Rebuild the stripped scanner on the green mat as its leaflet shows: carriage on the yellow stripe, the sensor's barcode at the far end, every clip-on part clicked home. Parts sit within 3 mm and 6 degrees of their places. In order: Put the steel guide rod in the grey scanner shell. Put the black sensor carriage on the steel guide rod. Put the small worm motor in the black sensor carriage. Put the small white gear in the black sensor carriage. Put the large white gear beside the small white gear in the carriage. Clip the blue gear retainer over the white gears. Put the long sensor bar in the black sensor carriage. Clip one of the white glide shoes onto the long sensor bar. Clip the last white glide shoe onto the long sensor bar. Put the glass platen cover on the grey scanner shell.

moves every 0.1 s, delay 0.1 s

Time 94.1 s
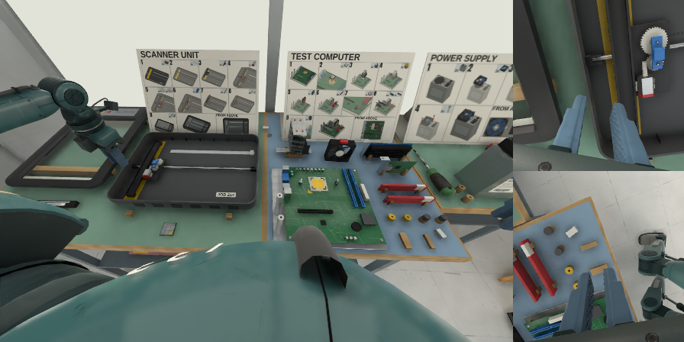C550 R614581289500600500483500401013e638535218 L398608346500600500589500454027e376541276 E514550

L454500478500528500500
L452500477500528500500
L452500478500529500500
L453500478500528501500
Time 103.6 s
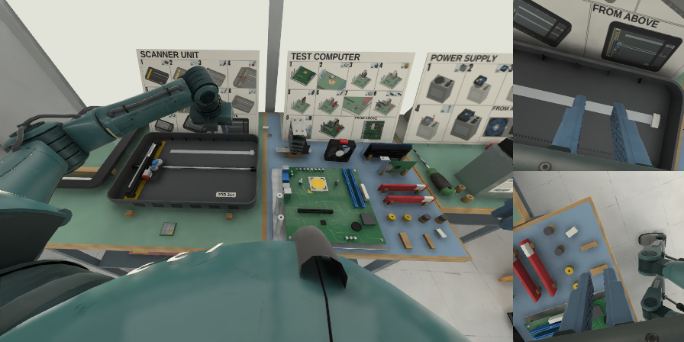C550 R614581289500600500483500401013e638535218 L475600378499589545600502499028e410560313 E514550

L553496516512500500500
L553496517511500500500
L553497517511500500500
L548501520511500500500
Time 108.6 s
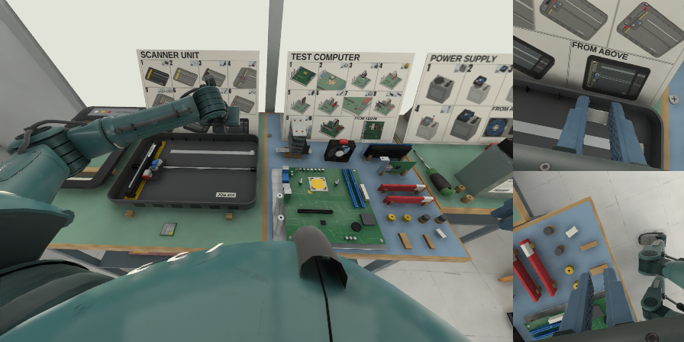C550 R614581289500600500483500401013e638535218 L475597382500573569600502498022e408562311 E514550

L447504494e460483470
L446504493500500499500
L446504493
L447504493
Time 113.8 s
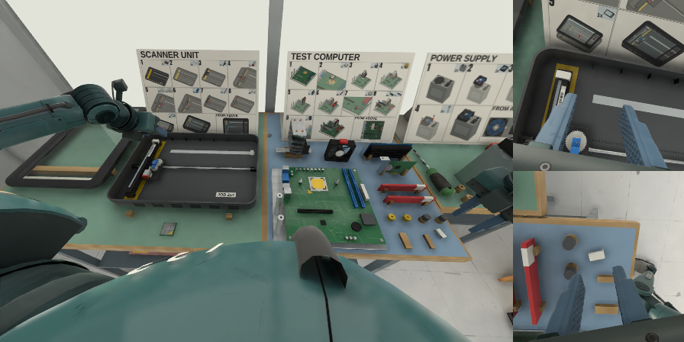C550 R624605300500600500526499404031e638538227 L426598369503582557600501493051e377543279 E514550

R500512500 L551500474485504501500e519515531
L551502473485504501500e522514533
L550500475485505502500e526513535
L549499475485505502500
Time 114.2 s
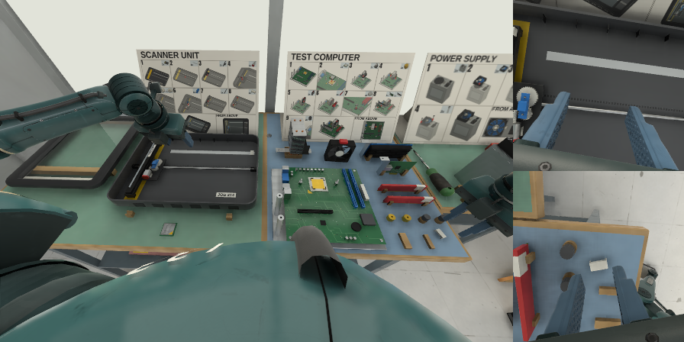C550 R624611300501600500528500404031e638539229 L448598358505593538599500487060e385549292 E514550

L551499474485504502500
L550500474486504503500
L548500475486504503500
L545499476487504502500
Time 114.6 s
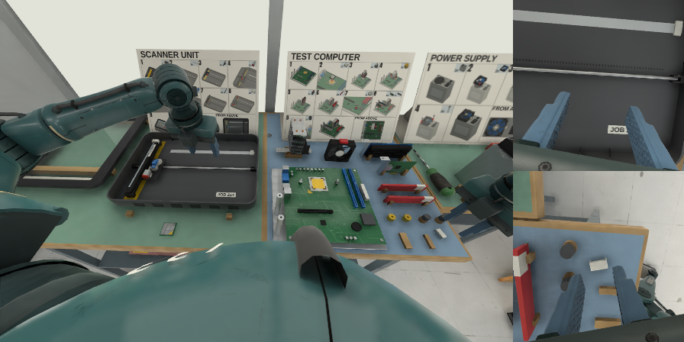C550 R624611300501600500528500404031e638539228 L469598347503598517598501481060e399554307 E514550

L537499480489503502500
L528499486492502502500
L514499493496501501500
L504500497
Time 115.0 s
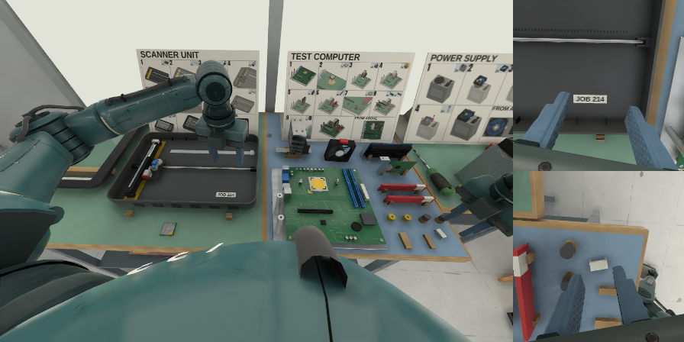C550 R624611300501600500528500404031e638539228 L485597339500600501597501476060e414557316 E514550

R500500500
hold
hold
hold
R499508499500502501500
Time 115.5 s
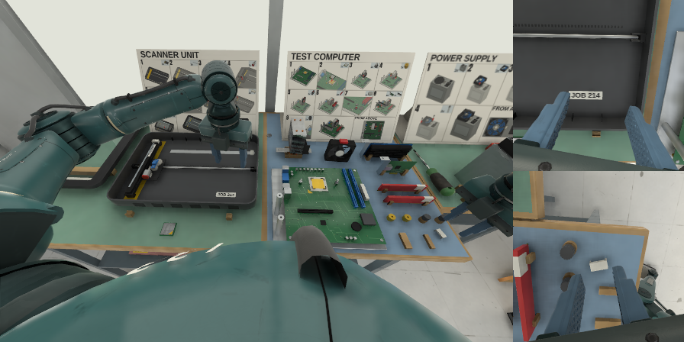C550 R624611301501600500528500404031e638539228 L486597338500600500597501476060e415557317 E514550

R498516499500503501500
R498523499500503500500
R498523500500502500500
R499519499
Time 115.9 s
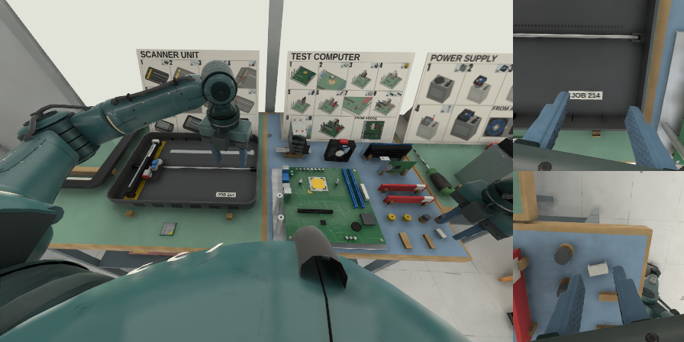C550 R624617300500600500524500403031e638540229 L486597338500600500597500476060e415557317 E514550

R500513500
R500506500
hold
hold
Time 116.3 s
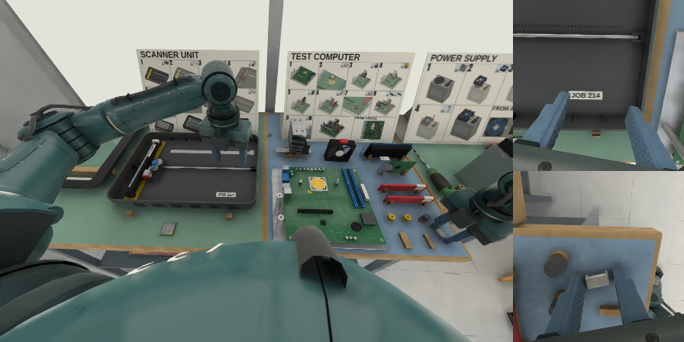C550 R624623300500600500524500403031e637542231 L486597338500600500597500476060e415557317 E514550

R500500500500500500469
hold
hold
hold
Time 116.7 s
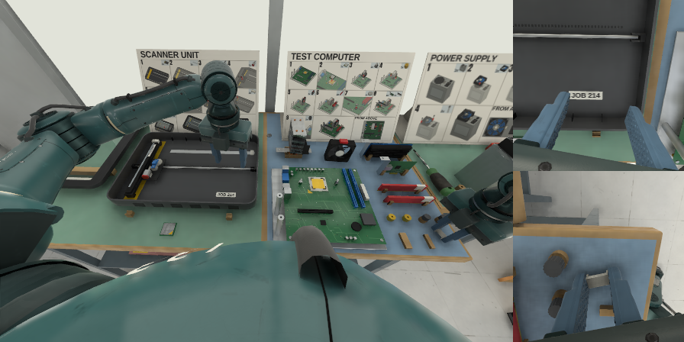C550 R624623300500600500524500403022e637542231 L486597338500600500597500476060e415557317 E514550

hold
hold
R500490500e501493498
R500477500
R497463501
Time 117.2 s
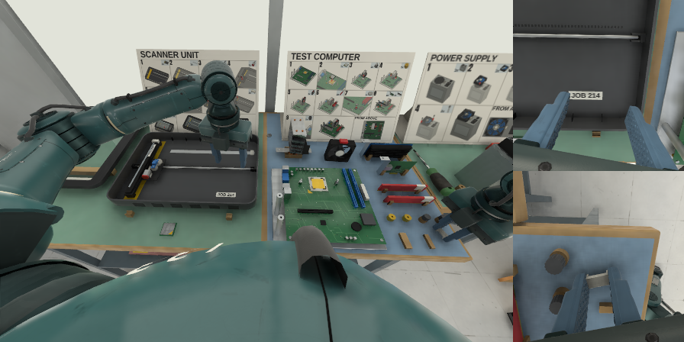C550 R624620300500600500524500403022e637541231 L486597338500600500597500476060e415557316 E514550

R491456502500498500500
R478459506500487500500
R464467508499474501500
R454477510499467500500
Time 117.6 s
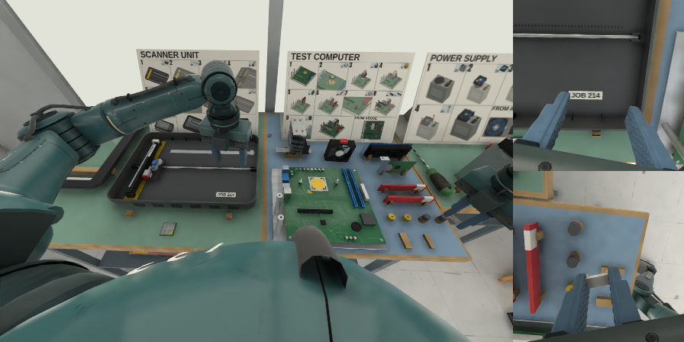C550 R617603302500600500535500406022e638537229 L486597338500600500597500476060e415557317 E514550

R450482511500465500500
R448484512500465500500
R448484512499466501500e491491537
R448484511499467501500e488489539
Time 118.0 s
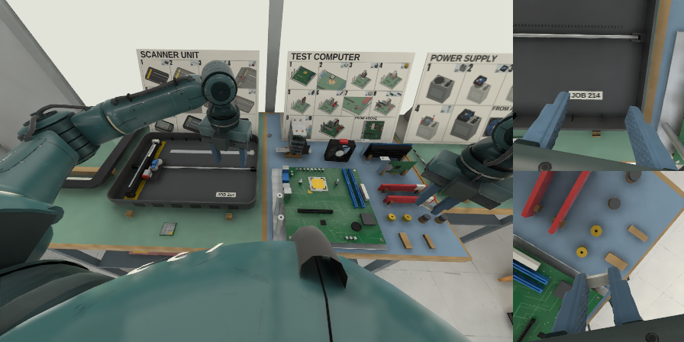C550 R596595306500600500577499436022e636535240 L486597338500600500597501476060e415557317 E514550

R453485510500469501500e487489535
R461488508500474501500e489494528
R473492506500482500500e490497522
R486496503500491500500e495498511
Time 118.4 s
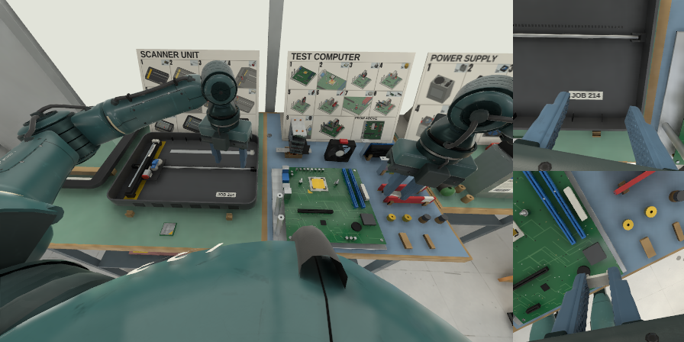C550 R578589310500600499596499472022e631531255 L486597338500600500597500476060e415558316 E514550

hold
R500500500
hold
hold
B500502500
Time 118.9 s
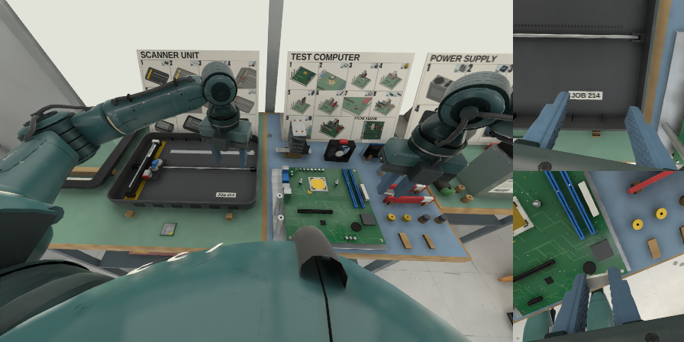C550 R576589310500600499597499477022e629531258 L486597338500600500597500476060e415558316 E514550

B500504501
B499506502
B499508502
R500500500 B499511502
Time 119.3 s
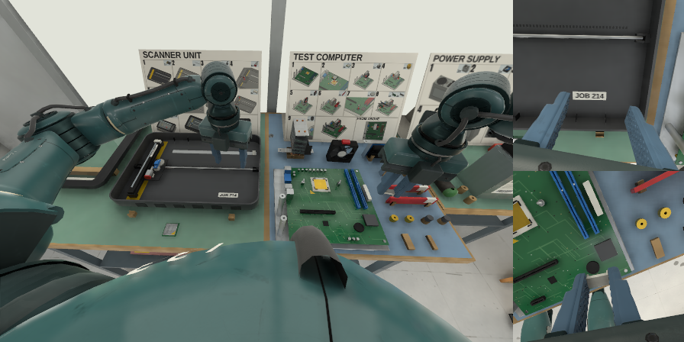C550 R576589310500600499597499476022e629531258 L486597338500600500597500476060e415558316 E514550

B499514503
B498516504
B498518504
B498520505
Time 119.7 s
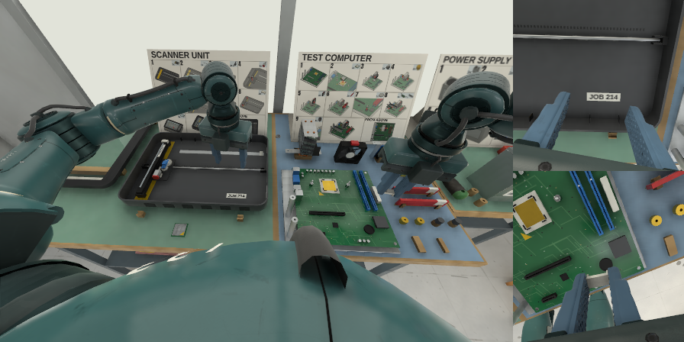C550 R576589310500600499597499476022e630531257 L486597338500600500597500476060e416558316 E514550

B498523505
B498525506
B497527506
B497528507
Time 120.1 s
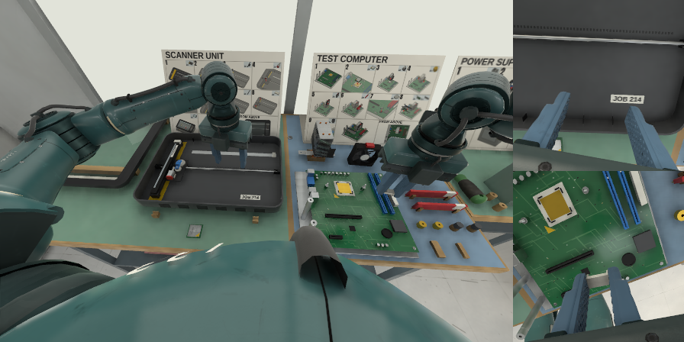C550 R576589310500600499597499476022e631531257 L486597338500600500597500476060e416558316 E514550

B497530507
B497532507
B496534507
B496535508
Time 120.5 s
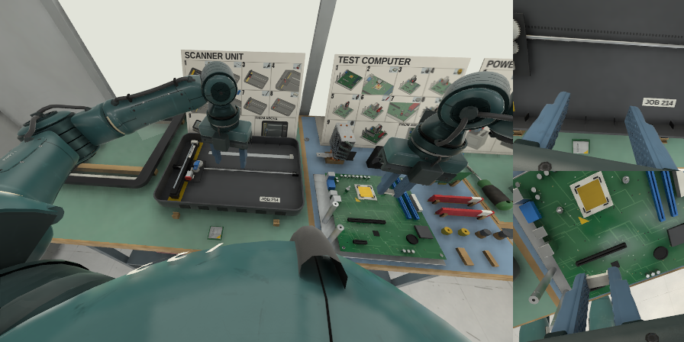C550 R576589310500600499597499476022e631531257 L486597338500600500597500476060e417558316 E514550

B496536509
B496538509
B496538509
B496540509
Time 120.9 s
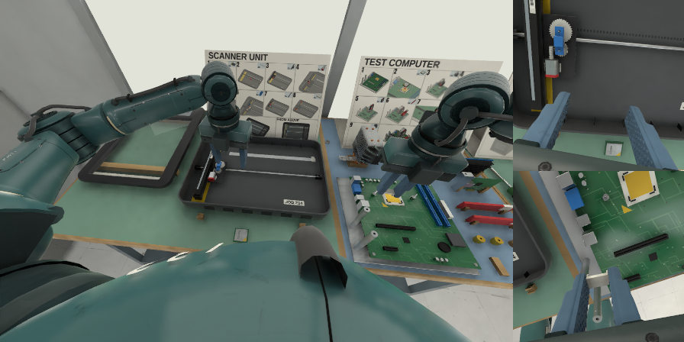C550 R576589310500600499597499476022e631531257 L486597338500600500597500476060e417558316 E514550

B496540509
B496540509
B496541510
B496541510
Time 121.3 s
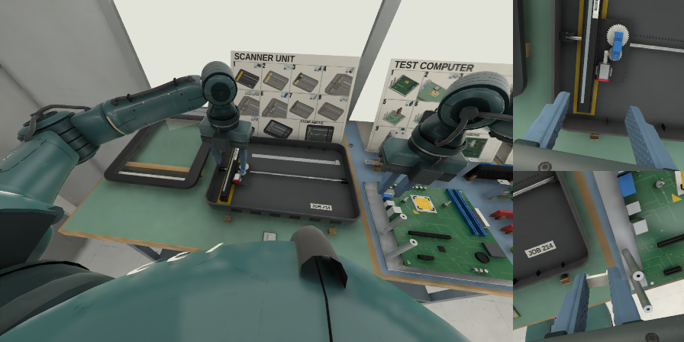C550 R576589310500600499597499476022e632531257 L486597338500600500597500476060e417558316 E514550

B496542510
B496542509
B496542509
B495541509
